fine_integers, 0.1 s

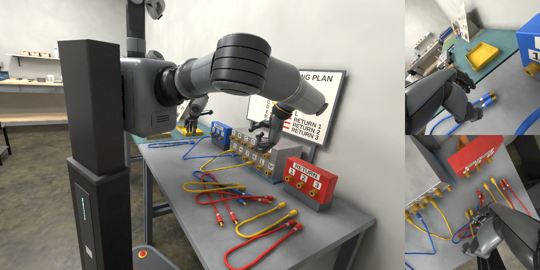R 303 -370 1056, 10 86 -49, -6 -49 -87, 48, tips 17 14 123, 26 79 124, 6 79 125, -13 40 67. L 552 142 908, 2 3 -100, -46 -89 -3, 47, tips 17 -15 123, 26 -79 124, 6 -79 124, -13 -40 66. Base. Camera -397 -628 1279, 77 56 -30, 60 -80 8
30335,-37025,105648,-20851,1297,-670,4777,1705,1442,12331,2646,7879,12441,560,7860,12457,-1310,4010,6655,55179,14199,90767,-30196,7397,-138,4743,1687,-1474,12332,2645,-7872,12431,560,-7862,12428,-1313,-4042,6647,0,0,0

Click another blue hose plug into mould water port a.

30373,-37116,105617,-20843,1296,-671,4802,1711,1422,12331,2610,7897,12442,560,7863,12453,-1316,4009,6631,55212,14780,88563,-30082,7441,-181,4784,1694,-1440,12335,2610,-7894,12431,560,-7868,12424,-1349,-4036,6583,-13,0,-1
